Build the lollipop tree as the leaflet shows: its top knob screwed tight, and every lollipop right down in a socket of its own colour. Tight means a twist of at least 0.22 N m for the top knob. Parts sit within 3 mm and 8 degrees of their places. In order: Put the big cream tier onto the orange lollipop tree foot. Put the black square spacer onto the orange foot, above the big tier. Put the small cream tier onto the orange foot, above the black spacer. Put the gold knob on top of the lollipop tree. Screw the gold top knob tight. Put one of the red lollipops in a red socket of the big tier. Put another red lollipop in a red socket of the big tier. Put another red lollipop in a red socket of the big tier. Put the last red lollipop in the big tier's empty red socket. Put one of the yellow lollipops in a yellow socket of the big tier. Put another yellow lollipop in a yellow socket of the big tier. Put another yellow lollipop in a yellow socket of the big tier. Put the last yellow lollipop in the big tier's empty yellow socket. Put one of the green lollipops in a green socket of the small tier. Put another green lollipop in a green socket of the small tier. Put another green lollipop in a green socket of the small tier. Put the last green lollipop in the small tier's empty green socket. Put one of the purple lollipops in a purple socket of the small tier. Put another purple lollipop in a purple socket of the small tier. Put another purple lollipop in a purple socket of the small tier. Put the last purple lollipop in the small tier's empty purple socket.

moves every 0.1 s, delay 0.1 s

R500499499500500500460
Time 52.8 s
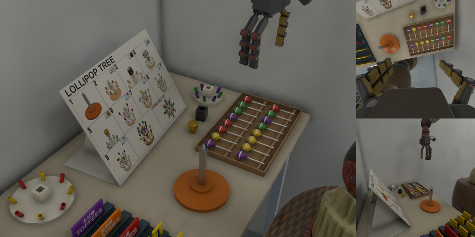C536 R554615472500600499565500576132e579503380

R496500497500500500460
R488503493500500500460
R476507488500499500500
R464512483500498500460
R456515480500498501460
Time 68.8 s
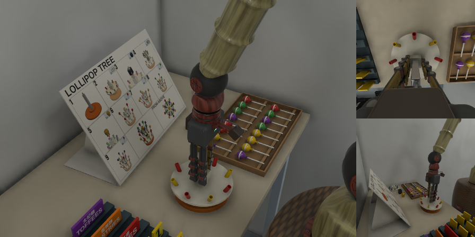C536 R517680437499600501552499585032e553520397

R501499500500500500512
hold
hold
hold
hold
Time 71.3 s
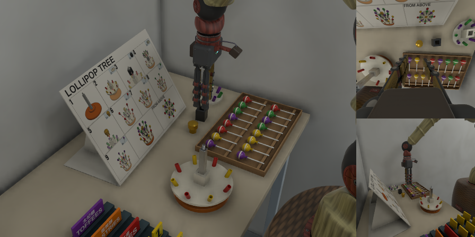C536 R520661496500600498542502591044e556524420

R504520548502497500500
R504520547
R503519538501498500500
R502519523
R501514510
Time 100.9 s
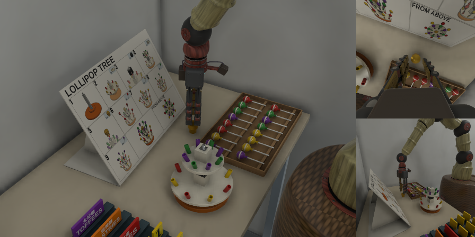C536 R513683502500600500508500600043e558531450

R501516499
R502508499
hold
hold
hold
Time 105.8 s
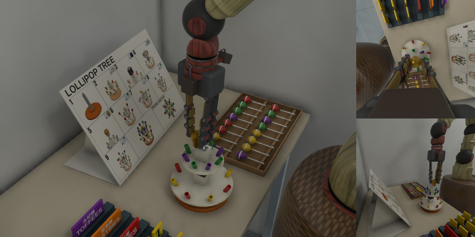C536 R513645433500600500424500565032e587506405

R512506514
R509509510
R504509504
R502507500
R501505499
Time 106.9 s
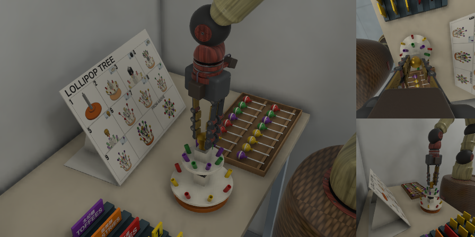C536 R517650437500600500424500565032e585507407

R501500500500552500500
R501500500500553500500
R501500500500554500500
R501500500499554500500
R501500500499554501500
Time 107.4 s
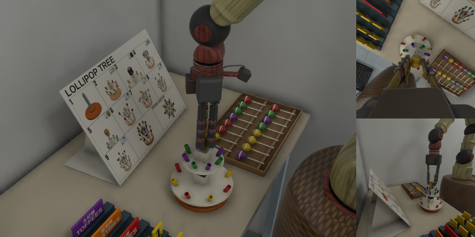C536 R517650437501600500502500600032e585507407

R501500500500553501500
R501500501500553501500
R501500501499554501500
R501500501500554501500
R501500501500554501500
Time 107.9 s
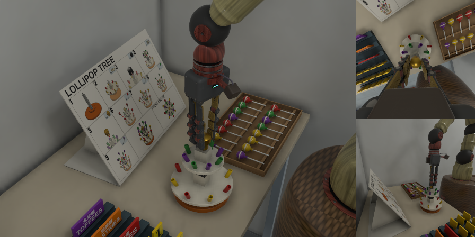C536 R517650437501600500584499555032e584507407

R501500501500554501500
R501500501500553501500
R501500501500553501500
R501500501500554501500
R501500501500554501500
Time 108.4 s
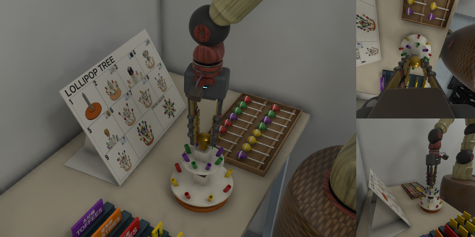C536 R517650437501600500592499462032e584507407

R501500501500553501500
R501500501500553501500
R501500501500552501500
R501500501500545500500
R501500501500535500500
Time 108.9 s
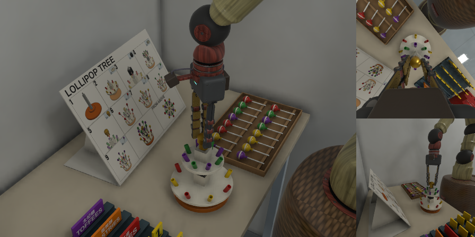C536 R516650437500600499521499402032e584507407

R501500501500521500500
hold
hold
hold
R502500501500500500514
R502500501500500500509
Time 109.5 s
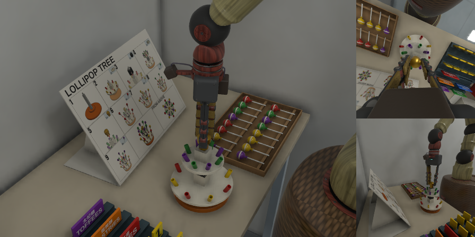C536 R516650437500600500488500401032e584507407

hold
hold
hold
hold
R501498499501488501500
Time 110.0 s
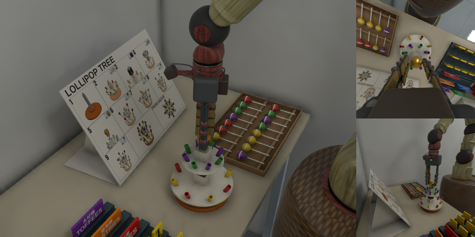C536 R517651438501600499488500401041e584507407

R501498499500468501500
R501498500500453500500
R501498501500448500500
R501499500500448500500
R502499500500448500500
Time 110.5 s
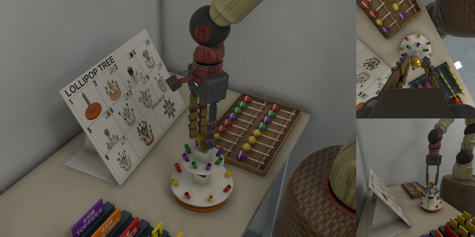C536 R516651437500600500554500416041e584507407

R502499500500447500500
R502498500500447500500
R502498500500448500500
R501498500500448501500
R501499500500448501500
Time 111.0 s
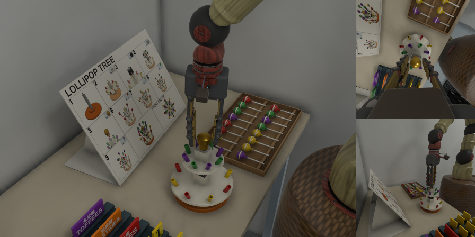C536 R517651437501600500600499497041e584507407

R502499501500448500500
R502499501501447500500
R501498500501447500500
R501498499500448500500
R501498500500448500500
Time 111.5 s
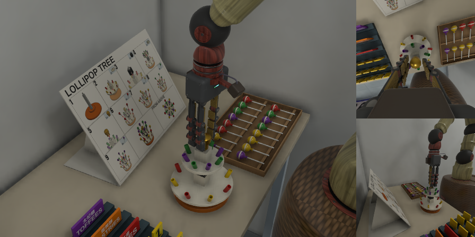C536 R516651437500600500559500581041e584507407

R502499501500448500500
R502499500500447500500
R502499500500447500500
R501498500500448500500
R501498500500448500500
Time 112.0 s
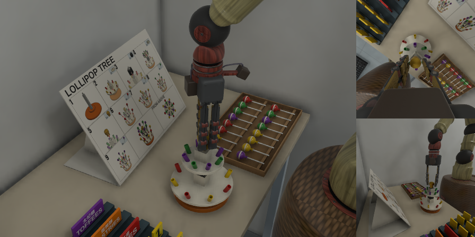C536 R517651437501600500467500594041e584507407

R501499500500447501500
R502499500500447501500
R502498500501448500500
R501498500501448500500
R501499500500448500500
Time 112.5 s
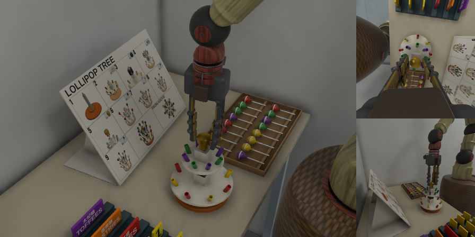C536 R517651437501600500404500527041e584507407

R501499500500448500500
R502498500500447501500
R502498500500452501500
R502498500500461500500
R501499500500473500500
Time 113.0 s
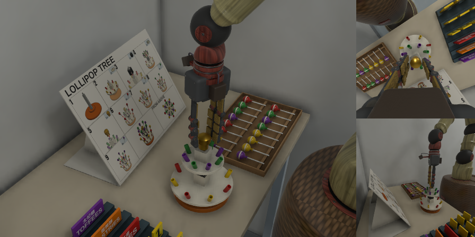C536 R517651437500600500420500440041e585507407

hold
R501499501500497500500
hold
R502498500
hold
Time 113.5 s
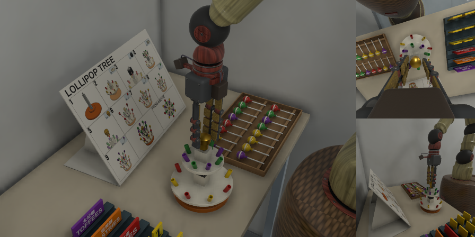C536 R516651438500600500432500427041e584507407

hold
R502498500
hold
hold
hold
R502499500500500500488
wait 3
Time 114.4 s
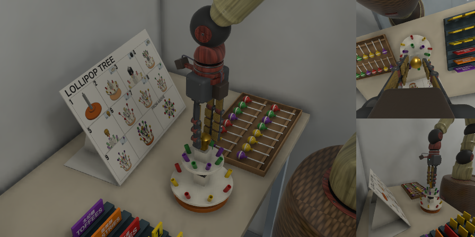C536 R517651437500600500432500427040e584507407

hold
hold
R502498501500512500500
R502498501500532500495
R502498501500547500500
